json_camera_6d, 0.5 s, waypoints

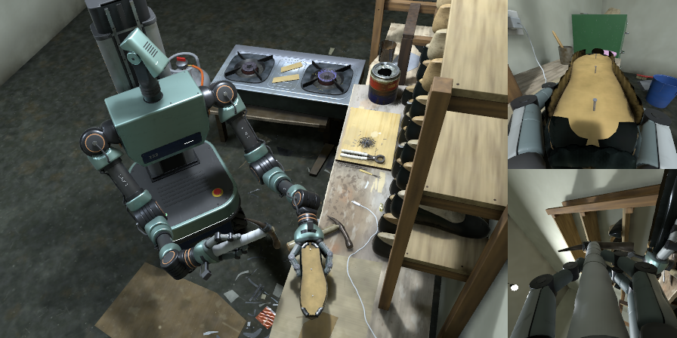R -40 200 1274, 83 -38 -40, 55 55 63, 18, tips 0 -17 145, 12 20 146, -12 18 147. L 169 300 1325, 1 84 -55, -100 6 7, 56, tips 0 36 145, 12 -40 146, -12 -34 146. Camera 1281, -10 -66 -75
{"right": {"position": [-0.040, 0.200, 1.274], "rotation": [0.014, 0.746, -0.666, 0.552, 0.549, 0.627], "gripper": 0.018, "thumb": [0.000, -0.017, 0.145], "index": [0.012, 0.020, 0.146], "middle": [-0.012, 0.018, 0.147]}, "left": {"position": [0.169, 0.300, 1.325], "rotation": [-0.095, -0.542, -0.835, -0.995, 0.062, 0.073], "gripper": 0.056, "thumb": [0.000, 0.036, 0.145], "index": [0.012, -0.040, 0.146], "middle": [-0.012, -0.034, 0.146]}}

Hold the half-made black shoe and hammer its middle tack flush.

{"right": {"position": [0.044, 0.238, 1.249], "rotation": [-0.082, 0.753, -0.652, 0.548, 0.581, 0.602], "gripper": 0.004, "thumb": [0.000, 0.003, 0.136], "index": [0.012, 0.000, 0.138], "middle": [-0.012, -0.002, 0.139]}, "left": {"position": [0.170, 0.312, 1.336], "rotation": [-0.094, -0.544, -0.834, -0.996, 0.062, 0.072], "gripper": 0.041, "thumb": [0.000, 0.011, 0.138], "index": [0.012, -0.020, 0.143], "middle": [-0.012, -0.014, 0.142]}}
